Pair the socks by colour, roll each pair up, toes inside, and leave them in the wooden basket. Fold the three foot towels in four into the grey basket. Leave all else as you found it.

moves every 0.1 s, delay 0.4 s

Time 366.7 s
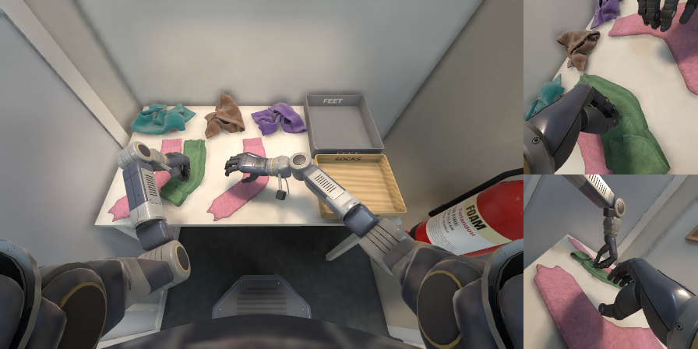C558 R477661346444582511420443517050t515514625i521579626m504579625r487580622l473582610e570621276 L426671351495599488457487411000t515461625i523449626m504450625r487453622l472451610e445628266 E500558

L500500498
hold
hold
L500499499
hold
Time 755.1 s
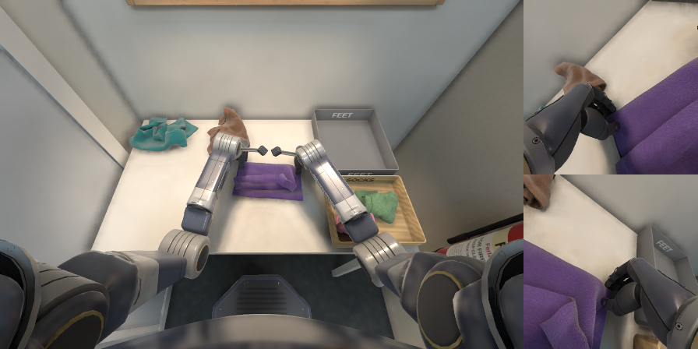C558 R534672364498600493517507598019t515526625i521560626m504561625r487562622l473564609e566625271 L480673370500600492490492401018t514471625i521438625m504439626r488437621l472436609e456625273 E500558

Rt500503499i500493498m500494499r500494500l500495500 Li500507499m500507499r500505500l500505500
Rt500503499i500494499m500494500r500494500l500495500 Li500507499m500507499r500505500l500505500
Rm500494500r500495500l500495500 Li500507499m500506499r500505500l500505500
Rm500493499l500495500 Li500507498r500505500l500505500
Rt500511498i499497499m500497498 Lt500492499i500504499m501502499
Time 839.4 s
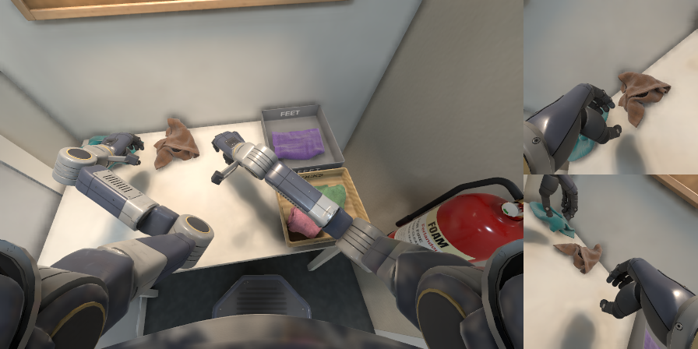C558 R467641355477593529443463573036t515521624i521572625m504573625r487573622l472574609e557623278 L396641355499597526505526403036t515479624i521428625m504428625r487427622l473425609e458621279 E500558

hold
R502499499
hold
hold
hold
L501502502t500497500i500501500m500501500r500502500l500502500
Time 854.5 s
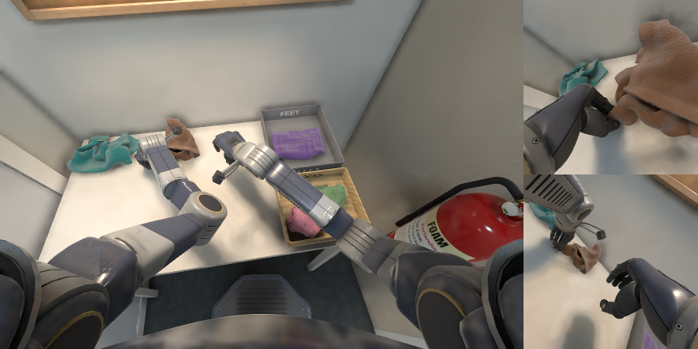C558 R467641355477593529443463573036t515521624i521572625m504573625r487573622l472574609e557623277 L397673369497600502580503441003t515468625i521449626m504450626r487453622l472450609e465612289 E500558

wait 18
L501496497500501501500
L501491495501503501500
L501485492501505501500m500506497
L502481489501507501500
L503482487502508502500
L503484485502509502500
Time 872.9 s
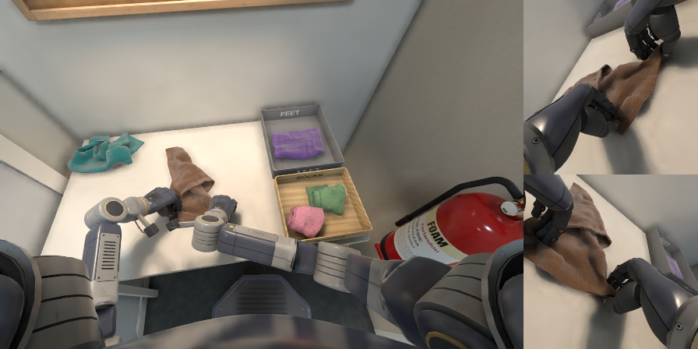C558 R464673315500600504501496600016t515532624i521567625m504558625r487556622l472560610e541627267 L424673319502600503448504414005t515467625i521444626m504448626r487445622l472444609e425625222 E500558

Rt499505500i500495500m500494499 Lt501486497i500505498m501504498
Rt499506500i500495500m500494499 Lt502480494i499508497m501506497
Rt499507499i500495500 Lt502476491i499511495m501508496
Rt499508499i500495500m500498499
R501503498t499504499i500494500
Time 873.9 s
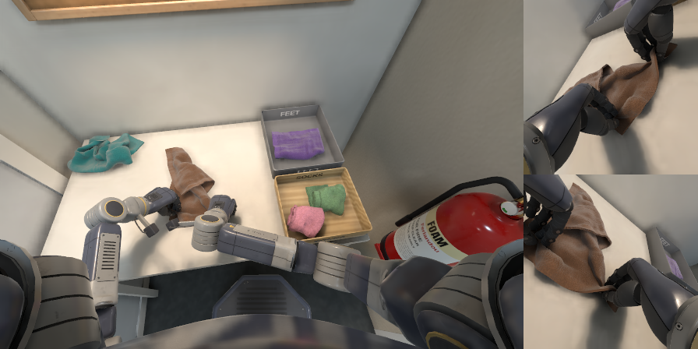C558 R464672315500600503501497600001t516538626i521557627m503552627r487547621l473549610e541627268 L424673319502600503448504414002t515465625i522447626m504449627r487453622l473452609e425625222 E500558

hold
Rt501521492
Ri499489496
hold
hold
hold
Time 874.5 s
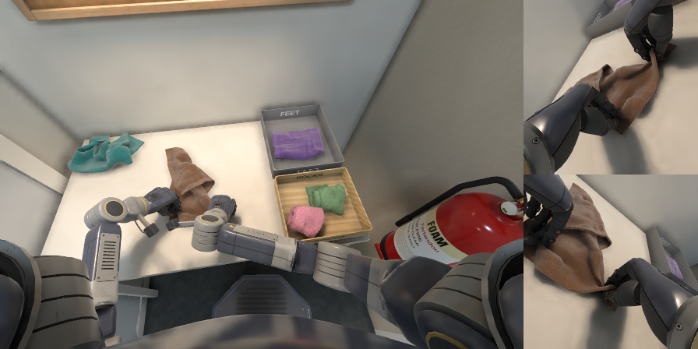C558 R464672315500600503501497600000t516541625i521557626m504552627r487547621l473549610e541627268 L424673319502600503448504414002t515465625i522448626m504449627r487453622l473452609e425625222 E500558

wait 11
R501497499500499500500 L500496499500500500500
R501490500501499500500 L500489499501499500500
R501481503502499500500e501498506 L500480501502498499500
R501473504502498500500 L500473501502498499500
R501470505503496500500 L500470501503497499500
R500469507505496500500 L500469502504496498500
R500469508506496501500 L499469503505496497500
R500469509507495501500 L499469505506496497500
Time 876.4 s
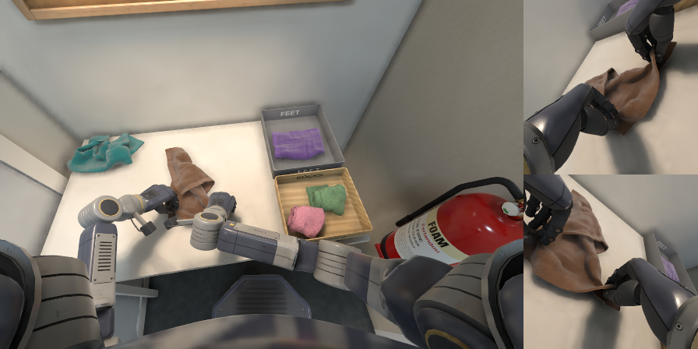C558 R465668315500600505500495600000t516542625i521557626m504552627r487547621l473549610e542627268 L424668319503600505450505414002t515465625i522448626m504449627r487453622l473452609e425625221 E500558

R500470511507494501500 L499470506506495497500
R500470512507494501500 L499470506506495498500
R500470513507495501500 L500470507507495498500
R499471514507495501500 L499471508507495497500
R499471514507494501500 L499471508506495497500
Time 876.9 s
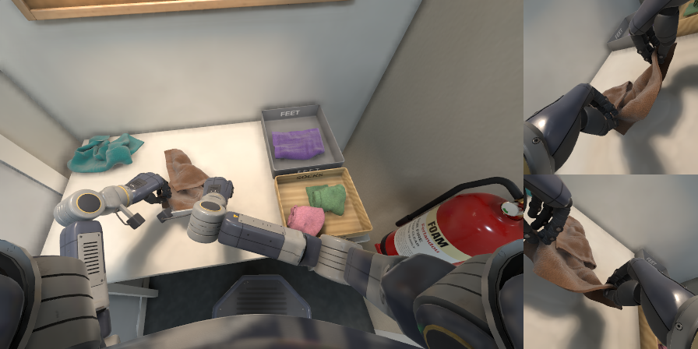C558 R464651320498599514492486599000t516542625i521557626m504552627r487547621l473549610e542626271 L423651321506599513456514411001t514465625i522448626m504449627r487453622l473452609e425625222 E500558

R499471515507494501500 L499471508506495497500
R499472515507495501500e502494513 L499472509506495498500
R500472514507495502500 L499472509507495498500
R500472514506494502500 L498472509507495498500
R499472515506494502500 L498472509506495499500t503478492
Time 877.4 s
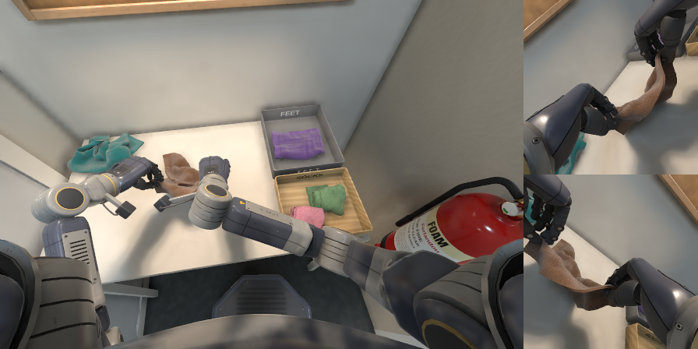C558 R463633329494596528481472594000t516542625i521557626m504552627r487547621l473549610e543624275 L422633327510596527467528410001t514464625i522447626m504448627r487453622l473452609e425626224 E500558

R498473516506495503500 L499473509506495499500
R499473517506495503500 L499473510507495499500
R498474516506494503500 L498473511507495499500
R498473517506494503500 L498474511506495499500
R498474518506494502500 L499474511506495498500
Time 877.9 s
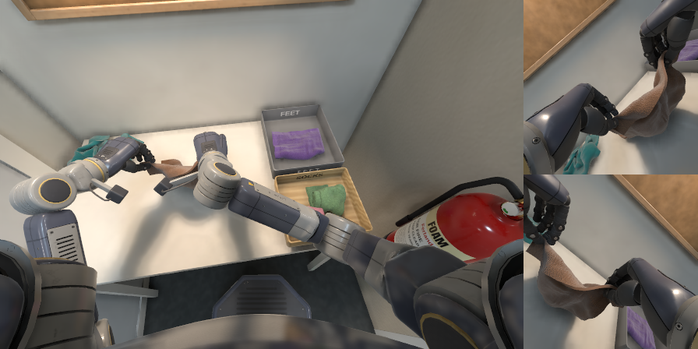C558 R462618338487592538472460587000t516543625i521557626m504552627r487547621l473549610e543621281 L421618333510592538476540411001t514464625i522447626m504448627r487453622l473452609e419625228 E500558

R498475518506495502500 L499474512506495498500e489496513
R498476517505495503500 L498475511506495499500e490496513
R498477515505495503500 L498478510506496499500
R499482512504496502500 L499482508505497500500
R500488509503497501500 L500488506503497500500
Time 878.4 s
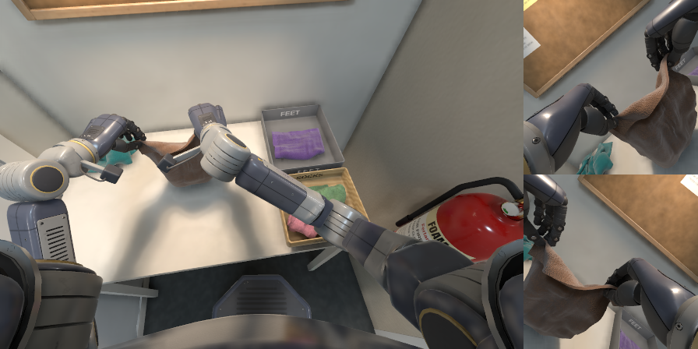C558 R460605347479587545465451580000t516543625i521557626m504552627r487547621l473549610e544617287 L419605339508587548485549414001t514464625i522447626m504448627r487453622l473452609e411622232 E500558

R500493504 L501493503502498500500
L501497500
L501499498501500500500
hold
hold
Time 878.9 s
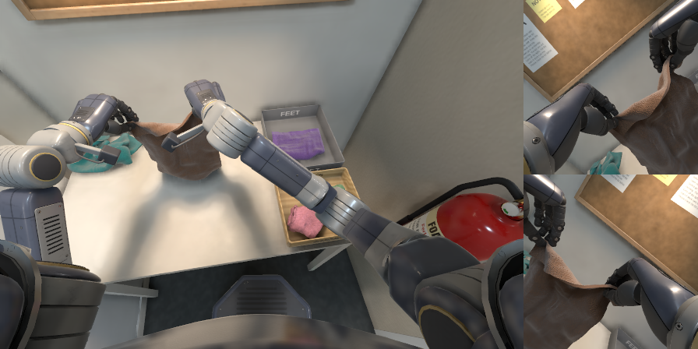C558 R458594356473582550461443572000t516543625i521557626m504552627r487547621l473549610e545612292 L418594345505582557492557418001t514464625i522447626m504448627r487453622l473452609e406619238 E500558

hold
hold
hold
L501500499
hold
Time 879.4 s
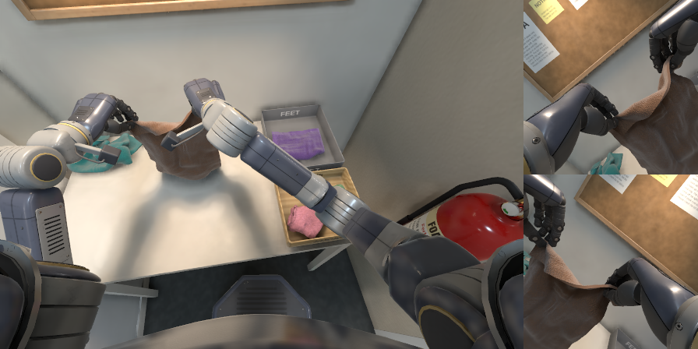C558 R458594356472582550461443572000t516543625i521557626m504552627r487547621l473549610e545612293 L418594345505582557493558419001t514464625i522447626m504448627r487453622l473452609e406619238 E500558

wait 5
R500495502502500501500 L500495501501500500500
R499491506503499501500 L498491503503500500500e489493502
R499487510504499502500e502493509 L497487507504499500500e485490501
R498484513505499503500 L495484509506498499500e487490503
R497483515505499503500 L495482511507498499500e487489505
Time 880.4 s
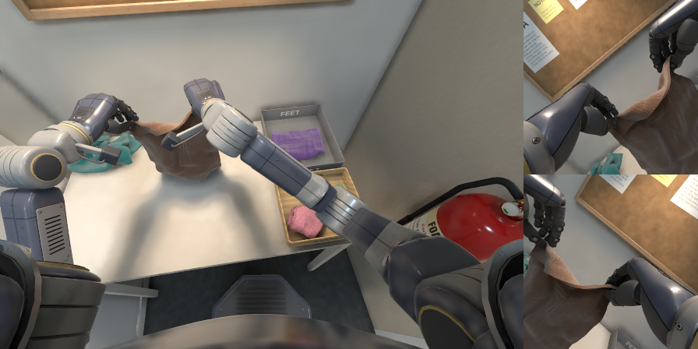C558 R458594356472582550461443572000t516543625i521557626m504552627r487547621l473549610e545612293 L418594345505582557493558419001t514464625i522447626m504448627r487453622l473452609e406619238 E500558

R497483517506498504500 L494483513507499500500e485488505
R496485518506498504500 L494485514507499500500e489491506
R496487519506499504500 L494487515507498499500e492492506
R496490519507499504500 L494490515507498500500e492493505
R496493519506498503500 L494493515507498500500e496496506
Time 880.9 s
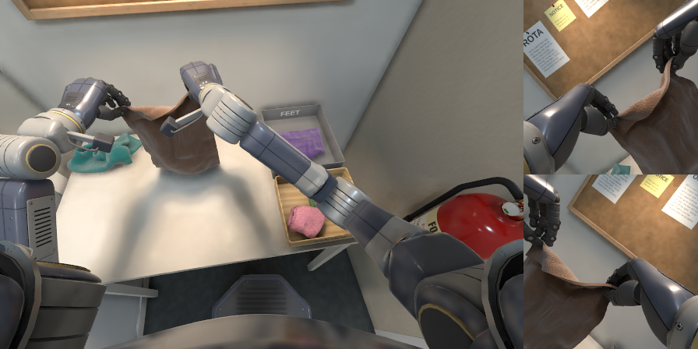C558 R456587363469577555462436567000t516543625i521557626m504552627r487547621l473549610e545608296 L415587350505577564495564424001t514464625i522447626m504448627r487453622l473452609e399614239 E500558

R496495520505498503500 L494495517506498500500
R496496521504499503500 L494496518505499500500e495495510
R495498521503500502500 L494497519504499500500e491491510
R494498521503500502500 L493497519504498500500e494492512
R494498520503499502500 L494498518504498500500e498496514
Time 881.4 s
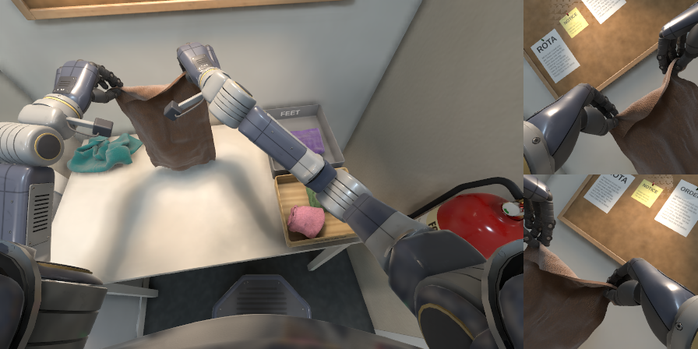C558 R452580375461567563465426557000t516543625i521557626m504552627r487547621l473549610e544605299 L411580361503567574498574433001t514464625i522447626m504448627r487453622l473452609e395610242 E500558

R495498519503499502500 L495498517503499500500e501499514
R497498516 L497498514503499500500e501499512
R498499511502500501500 L498498510e501499509
R500499504 L499499504
hold
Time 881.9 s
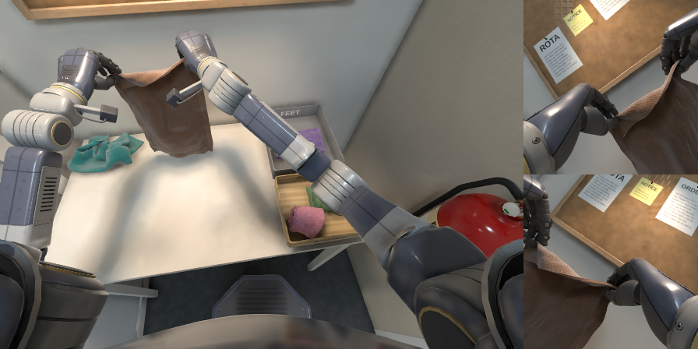C558 R449579388458562566467422553000t516543625i521557626m504552627r487547621l473549610e541601302 L407579372501562578499578438001t514464625i522447626m504448627r487453622l473452609e392607248 E500558

hold
hold
hold
hold
R501499499
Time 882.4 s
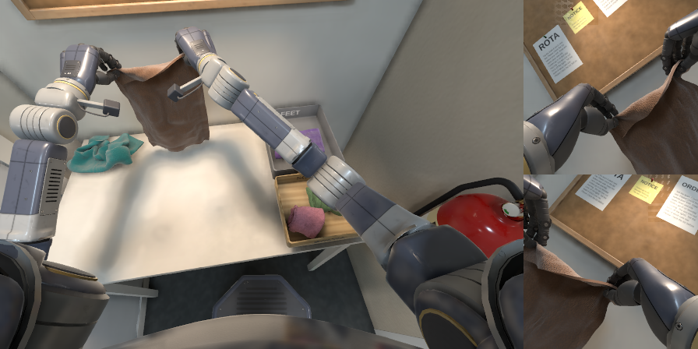C558 R447579392457560567468420551000t516543625i521557626m504552627r487547621l473549610e539599303 L405579376501560580500580440001t514464625i522447626m504448627r487453622l473452609e392606252 E500558

L501498499
hold
hold
hold
hold
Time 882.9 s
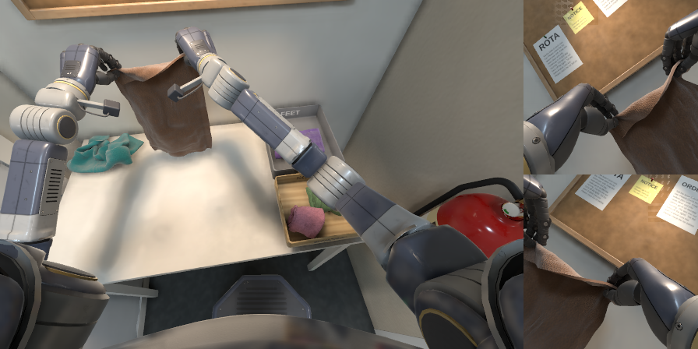C558 R447579392457560567468420551000t516543625i521557626m504552627r487547621l473549610e539599303 L405579376501560580500580440001t514464625i522447626m504448627r487453622l473452609e392606252 E500558

hold
hold
hold
hold
hold
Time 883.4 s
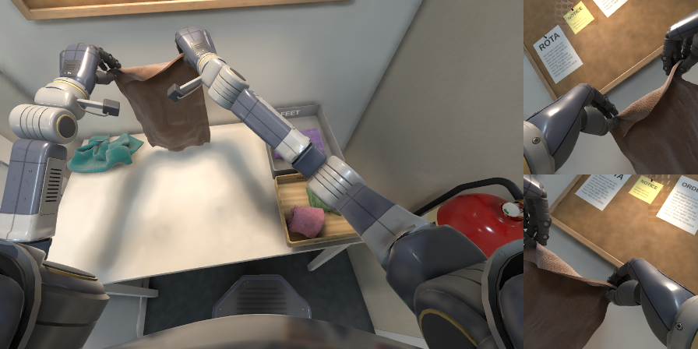C558 R447579392457560567468420551000t516543625i521557626m504552627r487547621l473549610e539599303 L405579376501560580500580440001t514464625i522447626m504448627r487453622l473452609e392606252 E500558

hold
hold
hold
hold
hold
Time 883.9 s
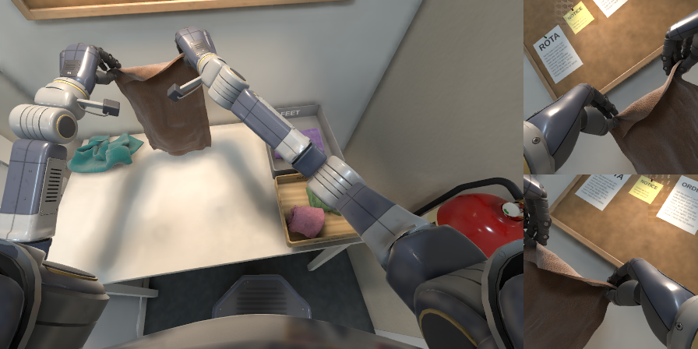C558 R447579392457560567468420551000t516543625i521557626m504552627r487547621l473549610e539599303 L405579376501560580500580440001t514464625i522447626m504448627r487453622l473452609e392606252 E500558

hold
hold
hold
hold
hold
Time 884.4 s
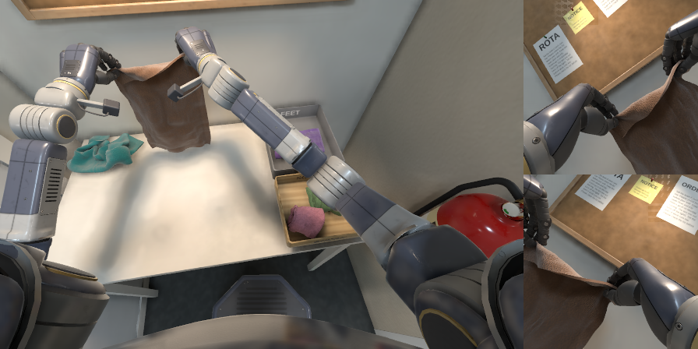C558 R447579392457560567468420551000t516543625i521557626m504552627r487547621l473549610e539599303 L405579376501560580500580440001t514464625i522447626m504448627r487453622l473452609e392606252 E500558

hold
hold
hold
hold
hold
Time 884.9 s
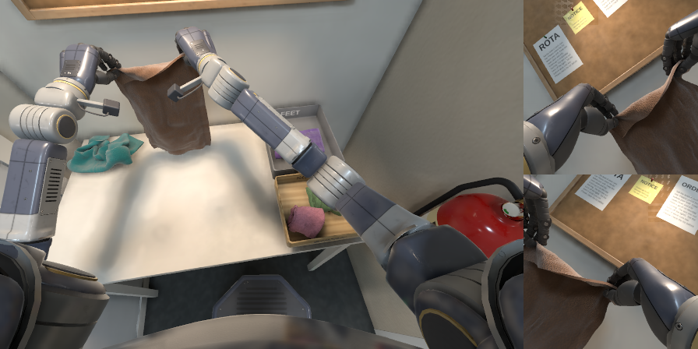C558 R447579392457560567468420551000t516543625i521557626m504552627r487547621l473549610e539599303 L405579376501560580500580440001t514464625i522447626m504448627r487453622l473452609e392606252 E500558

hold
hold
hold
hold
hold
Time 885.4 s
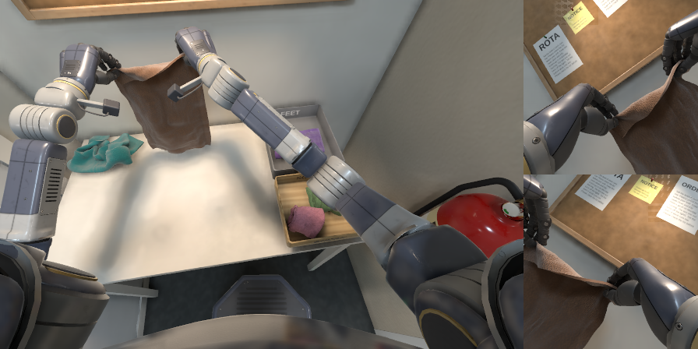C558 R447579392457560567468420551000t516543625i521557626m504552627r487547621l473549610e539599303 L405579376501560580500580440001t514464625i522447626m504448627r487453622l473452609e392606252 E500558

hold
hold
hold
hold
hold
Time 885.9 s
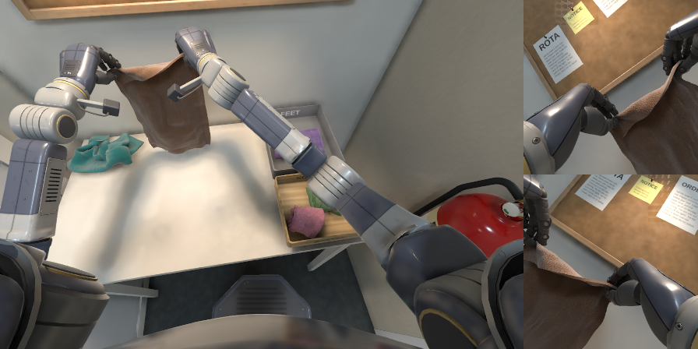C558 R447579392457560567468420551000t516543625i521557626m504552627r487547621l473549610e539599303 L405579376501560580500580440001t514464625i522447626m504448627r487453622l473452609e392606252 E500558

hold
hold
hold
hold
hold
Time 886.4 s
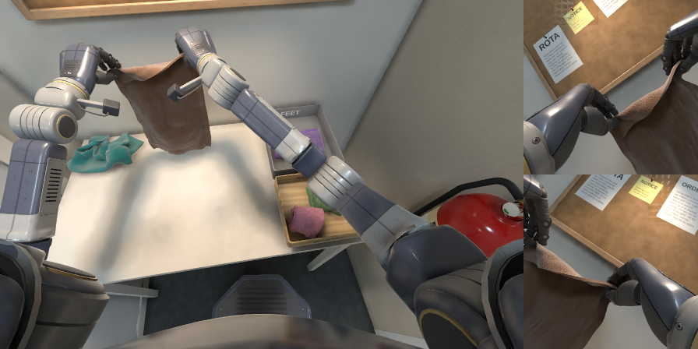C558 R447579392457560567468420551000t516543625i521557626m504552627r487547621l473549610e539599303 L405579376501560580500580440001t514464625i522447626m504448627r487453622l473452609e392606252 E500558

hold
hold
hold
R500499503 L500499502501500500500
R498499507501500501500 L498498507502500500500
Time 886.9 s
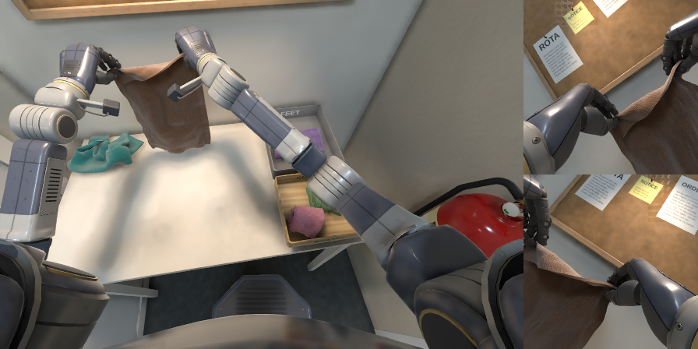C558 R447579392457560567468420551000t516543625i521557626m504552627r487547621l473549610e539599303 L405579376501560580500580440001t514464625i522447626m504448627r487453622l473452609e392606252 E500558

R496498511502500502500 L497498512503501500500e492489507
R495498514503500502500 L495499514503501500500e485481506
R495498516503500502500 L494499515503500500500e481473506
R496498515503500501500 L494498515503500500500e480468507
R498498512502500501500 L495497512503500500500e483469506
R498498508501500501500 L498498508502501500500e487473505
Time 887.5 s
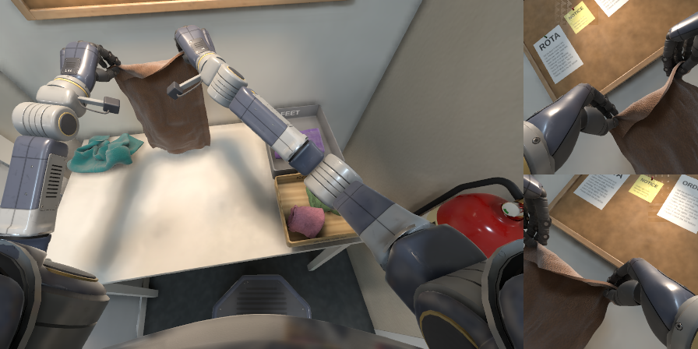C558 R446579395456559568469419550000t516543625i521557626m504552627r487547621l473549610e536597304 L404578379501558581500581442001t514463625i522447626m504448627r487453622l473452609e390604253 E500558

R499498503501500501500 Le493484503
hold
hold
hold
R502499498
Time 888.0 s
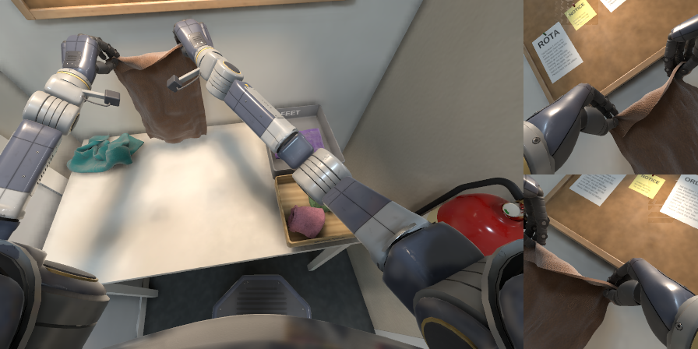C558 R443579403455555570471417547000t516543625i521557626m504552627r487547621l473549610e530593304 L401578387502555584499584445001t514463625i522447626m504448627r487453622l473452609e381589256 E500558

hold
hold
hold
R503500495 L503501496
R505503491499500499500 L504503492499500500500
